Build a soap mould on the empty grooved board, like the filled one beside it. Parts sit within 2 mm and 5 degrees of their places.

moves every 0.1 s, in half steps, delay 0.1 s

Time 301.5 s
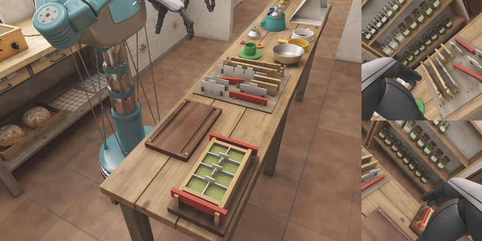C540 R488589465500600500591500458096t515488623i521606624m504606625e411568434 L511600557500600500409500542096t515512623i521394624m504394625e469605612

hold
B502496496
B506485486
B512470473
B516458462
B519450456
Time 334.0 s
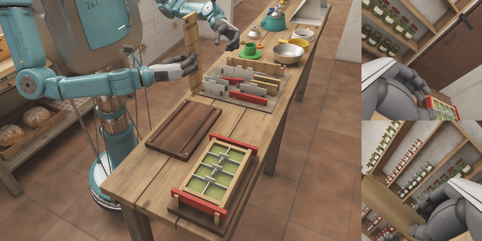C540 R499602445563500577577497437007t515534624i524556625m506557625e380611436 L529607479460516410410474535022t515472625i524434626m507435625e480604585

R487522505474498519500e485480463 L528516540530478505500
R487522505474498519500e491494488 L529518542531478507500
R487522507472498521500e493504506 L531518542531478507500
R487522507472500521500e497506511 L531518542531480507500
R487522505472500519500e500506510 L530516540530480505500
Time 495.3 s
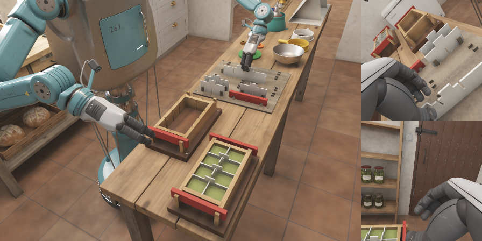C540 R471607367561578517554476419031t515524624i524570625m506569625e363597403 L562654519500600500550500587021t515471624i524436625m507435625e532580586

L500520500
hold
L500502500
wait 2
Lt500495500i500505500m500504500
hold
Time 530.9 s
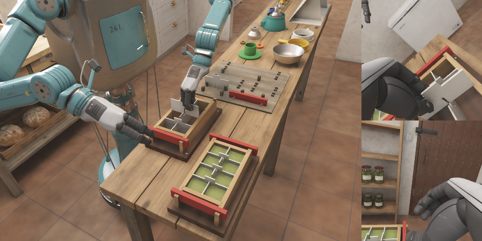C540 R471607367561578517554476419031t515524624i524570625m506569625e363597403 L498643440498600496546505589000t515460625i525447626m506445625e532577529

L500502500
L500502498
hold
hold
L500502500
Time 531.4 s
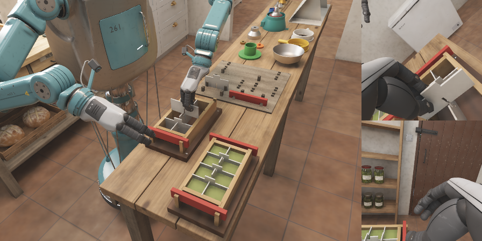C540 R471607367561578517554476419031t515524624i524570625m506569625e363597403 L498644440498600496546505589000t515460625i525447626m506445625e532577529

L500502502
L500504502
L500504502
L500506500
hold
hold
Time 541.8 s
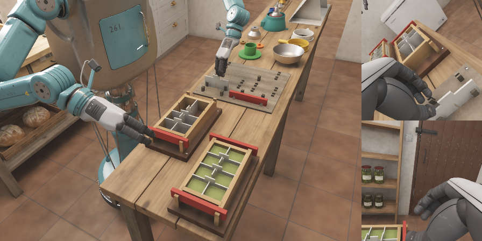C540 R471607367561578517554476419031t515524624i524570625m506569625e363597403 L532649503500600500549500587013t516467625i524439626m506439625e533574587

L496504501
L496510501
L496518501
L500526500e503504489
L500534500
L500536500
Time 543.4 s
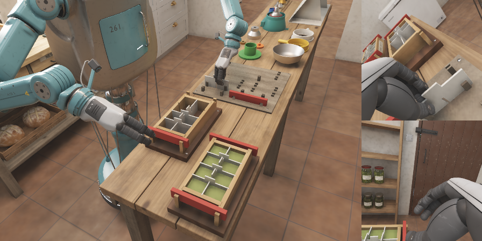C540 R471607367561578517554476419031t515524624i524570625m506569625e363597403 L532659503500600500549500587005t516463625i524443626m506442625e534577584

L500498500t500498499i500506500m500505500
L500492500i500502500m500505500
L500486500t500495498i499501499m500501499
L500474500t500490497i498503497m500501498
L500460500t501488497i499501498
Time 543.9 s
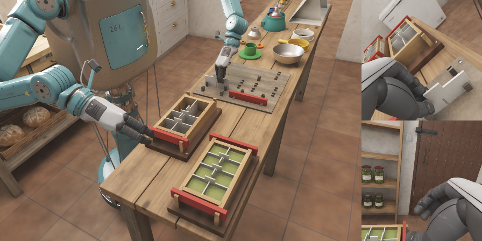C540 R471607367561578517554476419031t515524624i524570625m506569625e363597403 L532657503500600500549500587000t515462625i524448626m507447625e534577584

L500444500
L500434500t501492498i499504498
L500430500m499504499
L497434497
L488444478e506476492
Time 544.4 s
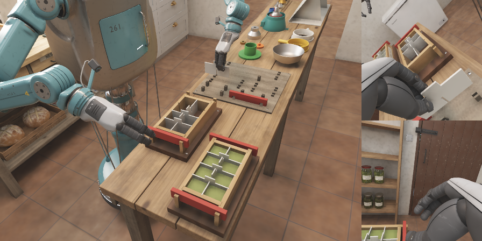C540 R471607367561578517554476419031t515524624i524570625m506569625e363597403 L532641503500600500549500587000t515459625i524445626m507445625e533571588

L477454454
L463468431
L455480418
L452488413
L452492411e518494411
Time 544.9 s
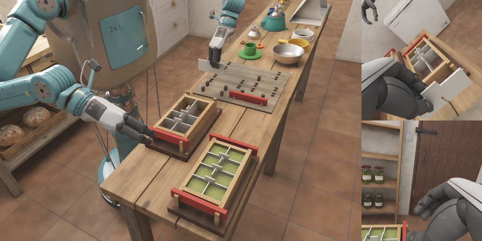C540 R471607367561578517554476419031t515524624i524570625m506569625e363597403 L523632487500600500549500587000t515459625i524445626m506445625e537568579

L451498409
L451502409
L452506411
L454510412
L459516424e487508415
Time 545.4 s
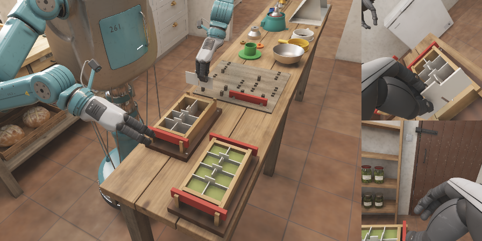C540 R471607367561578517554476419031t515524624i524570625m506569625e363597403 L511632463500600500549500587000t515459625i524445626m506445625e539568554

L464522437e487504429
L477526456e488510451
L488528474e490516469
L493524489e493518487
L498520499e497512495
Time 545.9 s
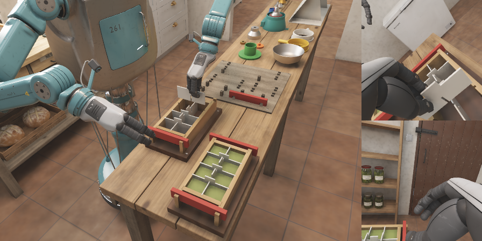C540 R471607367561578517554476419031t515524624i524570625m506569625e363597403 L504638451500600500549500587000t515459625i524445626m506445625e536571537

L500516500e498510499
L500514500
L500508500
hold
hold
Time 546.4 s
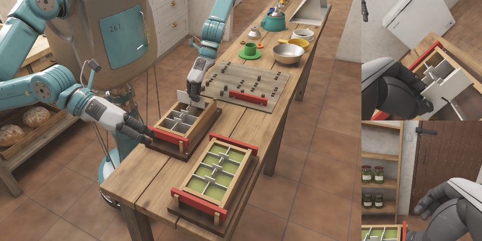C540 R471607367561578517554476419031t515524624i524570625m506569625e363597403 L504642450500600500549500587000t515459625i524445626m506445625e535573537

L500502502500498500500
L501504504498498500500
L501506504497498503500
L500504502497500503500
hold
hold
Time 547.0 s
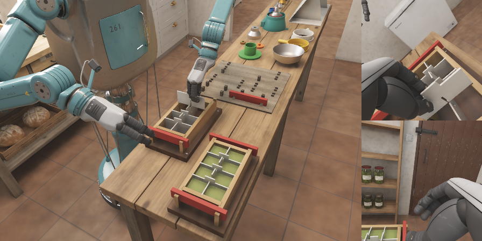C540 R471607367561578517554476419031t515524624i524570625m506569625e363597403 L504643451499600498548502588000t515459625i524445626m506445625e536574538

L500502500
hold
L500504500
hold
L500502502
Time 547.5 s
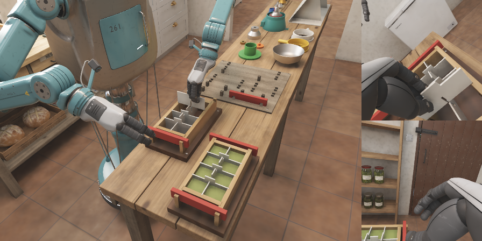C540 R471607367561578517554476419031t515524624i524570625m506569625e363597403 L504643451499600498548503588000t515459625i524445626m506445625e536575538

L500502502
hold
L500502498t501494498i499505498
hold
L500502498
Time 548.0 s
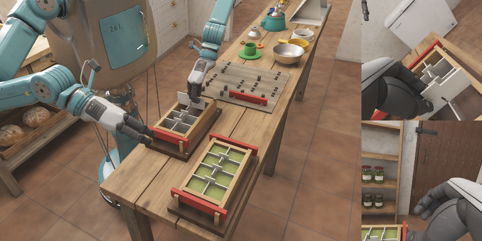C540 R471607367561578517554476419031t515524624i524570625m506569625e363597403 L504644451499600498548503588000t515460625i524446625m506445625e536575538

hold
L500502502
L500502502
L500502502
L500504500
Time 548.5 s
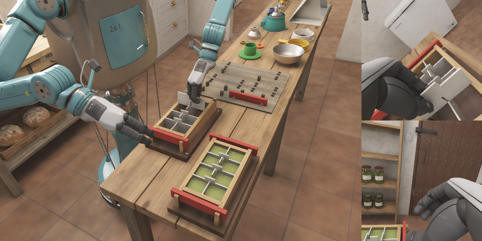C540 R471607367561578517554476419031t515524624i524570625m506569625e363597403 L504644451499600498548503588000t515460625i524446625m506445625e535575538

L500506500
hold
hold
hold
hold
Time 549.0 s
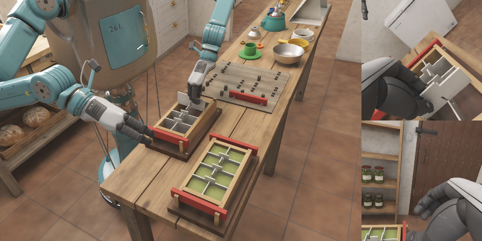C540 R471607367561578517554476419031t515524624i524570625m506569625e363597403 L504645451499600498548503588000t515460625i524446625m506446625e535576538

L498500500499500496500
L498498499501500494500
L498496499502500493500
L498496499501500494500
hold
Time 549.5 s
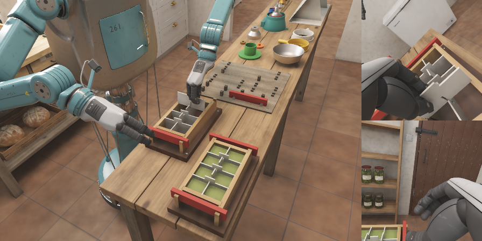C540 R471607367561578517554476419031t515524624i524570625m506569625e363597403 L504644451503600498548500588000t515460625i524446625m506446625e535575537

hold
hold
L500502500502500500500
L500504500
L500506500
hold
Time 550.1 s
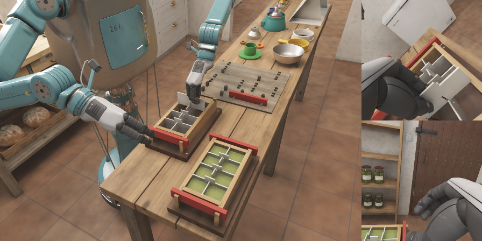C540 R471607367561578517554476419031t515524624i524570625m506569625e363597403 L504644451504600499548499588000t515460625i524446625m506446625e535574537

hold
hold
L500494500
L500490500
L500486500
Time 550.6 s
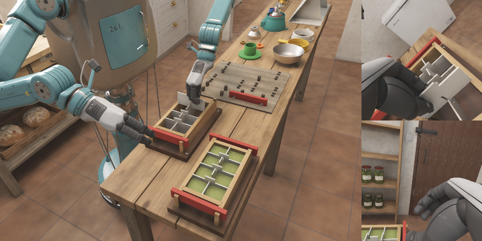C540 R471607367561578517554476419031t515524624i524570625m506569625e363597403 L504644451504600499548499588000t515460625i524446625m506446625e535574537

L500486500
L500490500498500499500
L500498500497500497500
L498502500499500494500
L498502500498500492500
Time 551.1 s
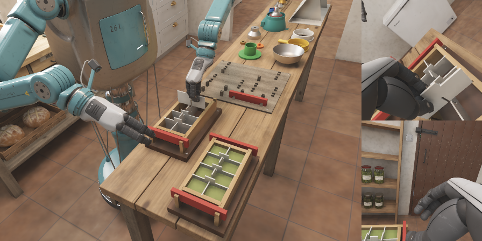C540 R471607367561578517554476419031t515524624i524570625m506569625e363597403 L504642451506600498548499588000t515460625i524446625m506446625e536573537

L498502500497500495500
L498502500497500497500
hold
hold
hold
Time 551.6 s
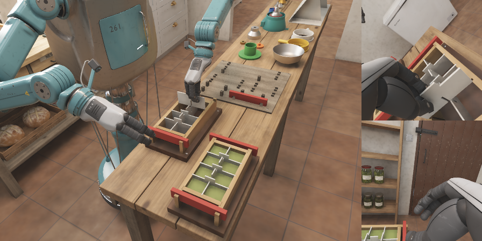C540 R471607367561578517554476419031t515524624i524570625m506569625e363597403 L503643451509599496548499588000t515460625i524446625m506446625e536573537

hold
L500496502e501490498
L500492502
L500494500
L500498498500498502500
L500502498501498506500
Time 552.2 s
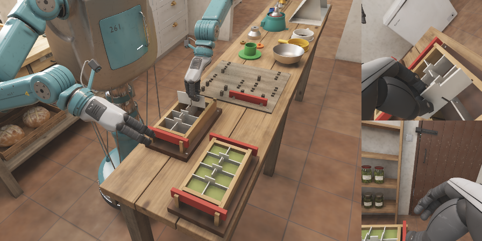C540 R471607367561578517554476419031t515524624i524570625m506569625e363597403 L503642451509599496548499588000t515460625i524446625m506446625e536571537

L502506500501498506500
L502504500499498504500
L500502500499498504500
L498502500500500502500
hold
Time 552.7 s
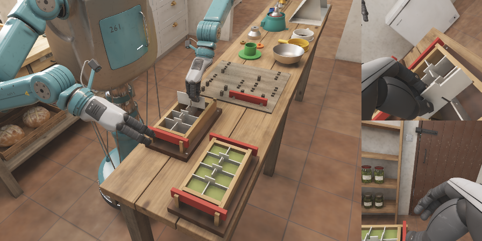C540 R471607367561578517554476419031t515524624i524570625m506569625e363597403 L503642451505600496546501589000t515460625i524446625m506446625e536573538

L500500500
hold
hold
L502502500500500502500
L502502500501500504500m500504498
L502502500
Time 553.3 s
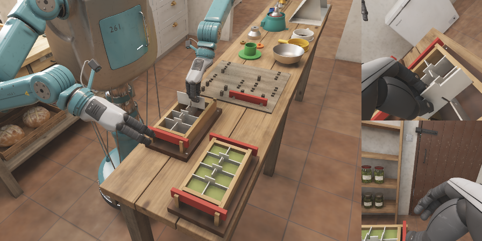C540 R471607367561578517554476419031t515524624i524570625m506569625e363597403 L503643451504600497547501589000t515460625i524446625m506446625e536573538

L502502501
L500504502
L500504502
hold
L500502498
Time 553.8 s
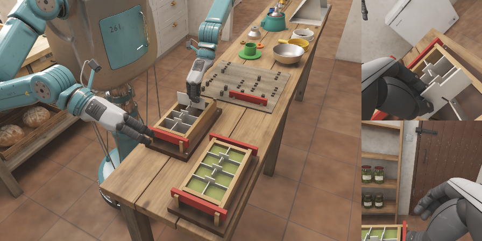C540 R471607367561578517554476419031t515524624i524570625m506569625e363597403 L504643451503600497547501588000t515460625i524446625m506446625e536573538

hold
hold
L500502500
hold
L500502502
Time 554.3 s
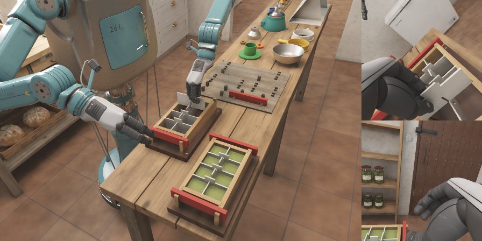C540 R471607367561578517554476419031t515524624i524570625m506569625e363597403 L504644451503600497546501589000t515460625i524446625m506446625e536574538

L500502502
L500504500
L500506500
hold
hold
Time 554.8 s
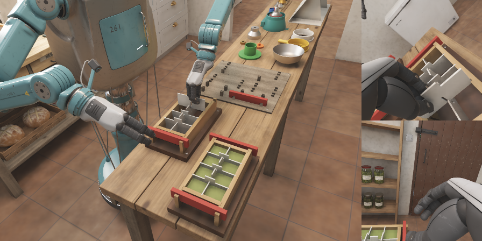C540 R471607367561578517554476419031t515524624i524570625m506569625e363597403 L504645451503600497547501589000t515460625i524446625m506446625e536574538

hold
L500506498
L500514498502500500500
L500522500
L500524500502500500500
L500524500
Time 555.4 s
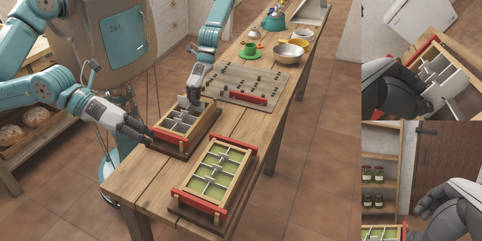C540 R471607367561578517554476419031t515524624i524570625m506569625e363597403 L503648451504600498547500588000t515460625i524446625m506446625e535576537

L500524500502500501500
L500524500
L500524500502500500500
L500520500
L502514500502500500500
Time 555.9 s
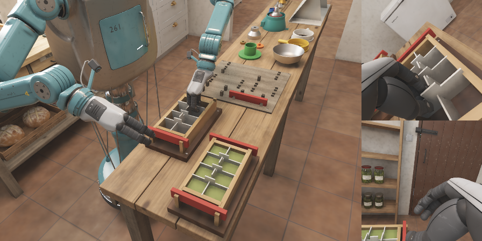C540 R471607367561578517554476419031t515524624i524570625m506569625e363597403 L503654451503600500547499588000t515460625i524446625m506446625e534579535

hold
L500502500
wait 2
Lt500496499i499502499m500502499
Lt500501500i500501500m500501500
Li500499500m500499500
Lt500502500i500498500m500498500
Lt500502500i500497500m500497500
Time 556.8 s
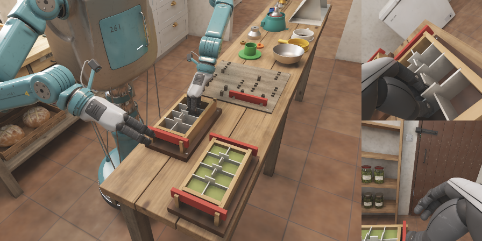C540 R471607367561578517554476419031t515524624i524570625m506569625e363597403 L503656451503600501547498588001t515462625i524445625m507445625e533580535

Lt500503500i500497500m500497500
Lt500508500i500492500m500492500
Lt500509500i500492500m500492500
hold
hold
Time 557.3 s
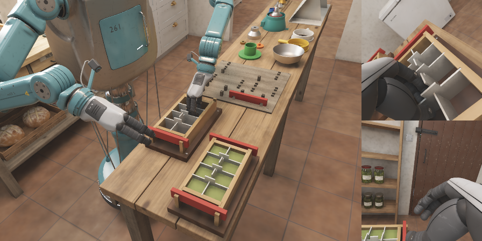C540 R471607367561578517554476419031t515524624i524570625m506569625e363597403 L504656451503600501547498588018t515470625i524437625m507436625e533580535

hold
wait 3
L500494500
L500482500
L500464500e507474502
L500446500e509464504
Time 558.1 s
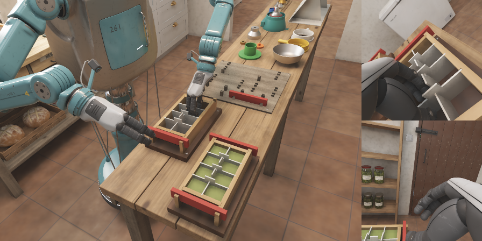C540 R471607367561578517554476419031t515524624i524570625m506569625e363597403 L504654451503600501547498588022t515472625i524435625m507435625e534579535

L510442506
L526452514500502502500
L549464525
L569478537
L581486544500500502500
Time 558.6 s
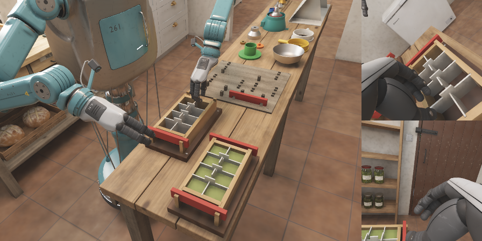C540 R471607367561577517554476419031t515524624i524570625m506569625e363597403 L509642454503600500547498588022t515472625i524435625m507435625e537572540

L584494548
L585500545500502502500e506502548
L583504546
L583506546
L583510546
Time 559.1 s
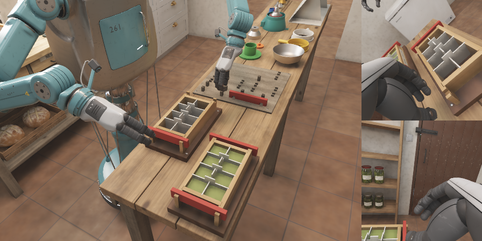C540 R471607367561578517554476419031t515524624i524570625m506569625e363597403 L531640466501600500548499588022t515472625i524435625m507435625e539573554

L583516544500500500500
L578522543500502500500
L566528535500502502500
L550534527e496514493
L530540515
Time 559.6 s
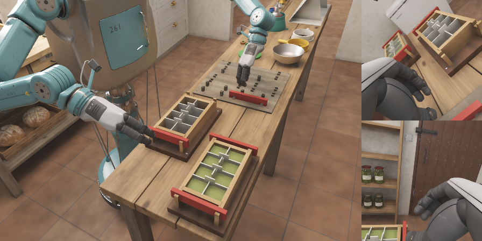C540 R471607367561578517554476419031t515524624i524570625m506569625e363597403 L551645477500600500549500587022t515472625i524435625m507435625e538578559

L512550507
L502550501
L500538498
L500522500
hold
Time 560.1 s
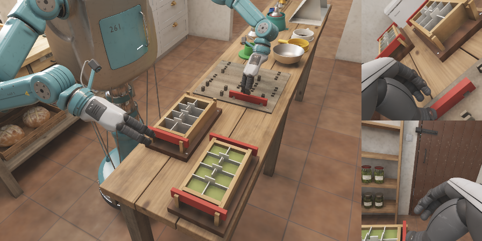C540 R471607367561578517554476419031t515524624i524570625m506569625e363597403 L555656479500600500549500587022t515472625i524435625m507435625e536584556

hold
hold
L500506498
L500512498
L500516498
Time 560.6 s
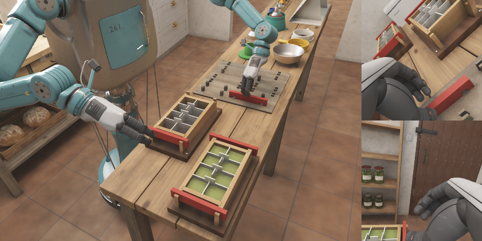C540 R471607367561578517554476419031t515524624i524570625m506569625e363597403 L555658479500600500549500587022t515472625i524435625m507435625e536584555

L500518500
L500518500
L500514500
L500508500
hold
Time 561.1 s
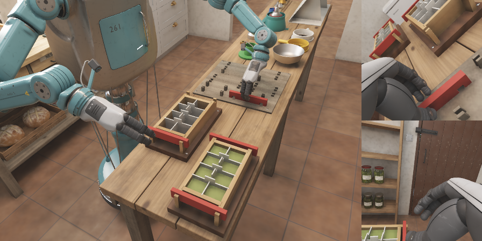C540 R471607367561578517554476419031t515524624i524570625m506569625e363597403 L555662479500600500549500587022t515472625i524435625m507435625e535587554

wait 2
Lt500492500i500505500m500505500
hold
Li500505500m500505500
Lt500493499i499505500m500506500
Lt500498499i499505500m500506500
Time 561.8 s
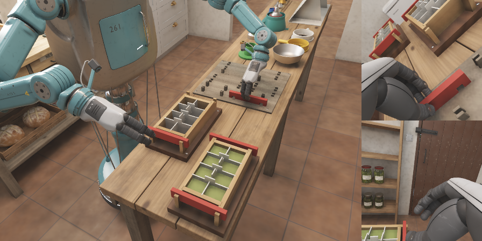C540 R471607367561578517554476419031t515524624i524570625m506569625e363597403 L555662479500600500549500587010t515465625i524440626m507440626e535587554

Lt500497499i499501499m500501499
Lt501492498i499502499m500502498
Lt501487496i499503498m499502497
L500496500m499504498
L500490500i500505498
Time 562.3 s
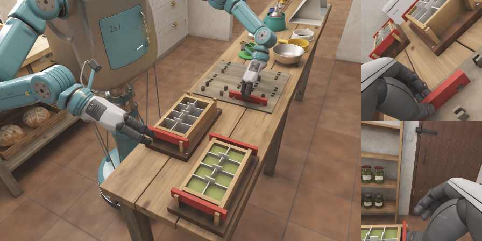C540 R471607367561578517554476419031t515524624i524570625m506569625e363597403 L555662479500600500549500587008t515463625i523441625m506441625e535587554

L500478500t501491497m500505498
L500466500
L500452500e510470514
L500438500e513462518
L500430500e511462518
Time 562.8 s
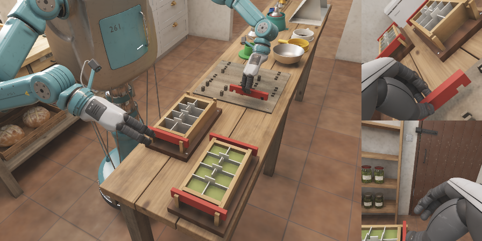C540 R471607367561578517554476419031t515524624i524570625m506569625e363597403 L555653479500600500549500587008t515463624i524441625m507440625e536583556

L500432500e508466517
L487440497e506468517
L461452493
L435464487
L415476482
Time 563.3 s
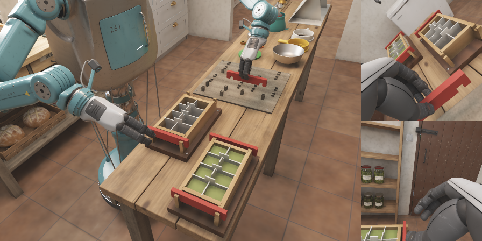C540 R471607367561578517554476419031t515524624i524570625m506569625e363597403 L550638478500600500549500587008t515463624i524441625m507440625e539574561

L405486480
L400494479e501486498
L398500479e502488489
L398506479e502492481
L407510480e501500477
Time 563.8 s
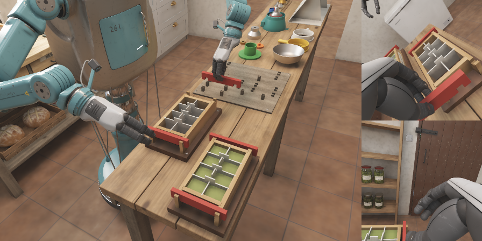C540 R471607367561578517554476419031t515524624i524570625m506569625e363597403 L524636473501600501549499587008t515463624i524441625m507440625e539570562

L420514483e500502473
L439520488e499508478
L459524491e499508480
L476526495
L491522498
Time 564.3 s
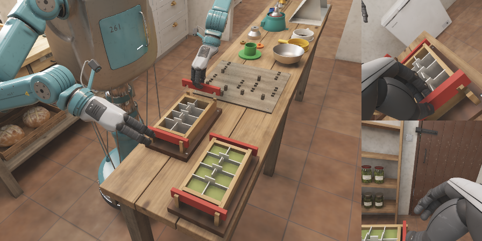C540 R471607367561578517554476419031t515524624i524570625m506569625e363597403 L507641469500600500549499587008t515463624i524441625m507440625e539571555

L500520500
L502516501
L500510500
L500504500
hold
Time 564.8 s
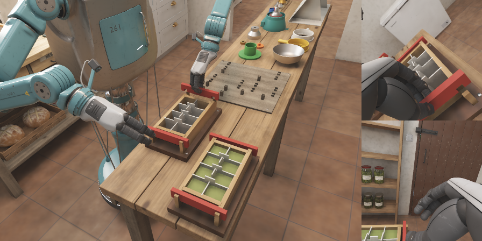C540 R471607367561578517554476419031t515524624i524570625m506569625e363597403 L507645469500600500549500587008t515463624i524441625m507440625e539574554

hold
L500502502498498500500
hold
L500504502497498503500
L503506503495498503500
L503506503
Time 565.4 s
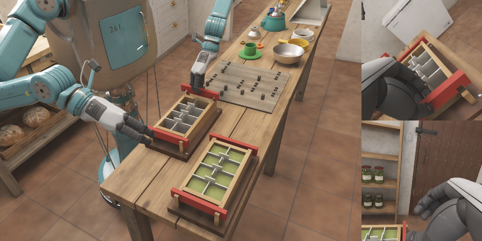C540 R471607367561578517554476419031t515524624i524570625m506569625e363597403 L507645469499600498548502588008t515463624i524441625m507440625e539574555

L500504502498498500500
L500504500
L500506500
L500506500
L500506500
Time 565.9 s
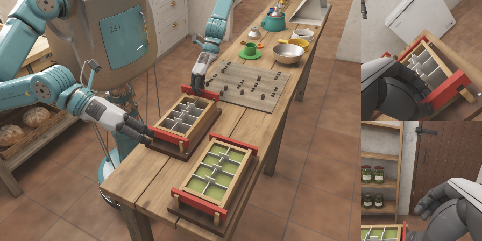C540 R471607367561578517554476419031t515524624i524570625m506569625e363597403 L507647470498600497547504588008t515463624i524441625m507440625e538576557

L500508500
L500508500
hold
L500502500
hold
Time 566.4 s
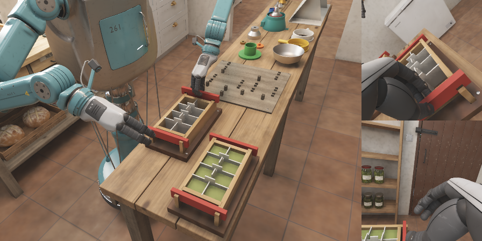C540 R471607367561578517554476419031t515524624i524570625m506569625e363597403 L507648470498600497547504588008t515463624i524441625m507440625e538576556

hold
L500504500
L500510500
L500512500
L500508500
L500504500
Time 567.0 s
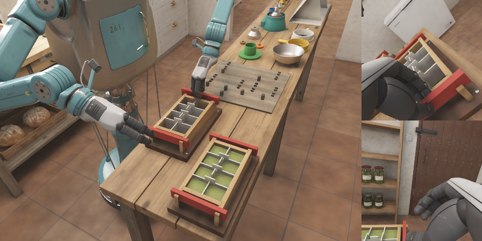C540 R471607367561578517554476419031t515524624i524570625m506569625e363597403 L507650470498600497547503588008t515463624i524441625m507440625e538578556

hold
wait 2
Lt501495499i499502500m500503499
Lt500499500i500501500m500501500
Lt500501500i500499500m500499500
Lt500501500i500498500m500498500
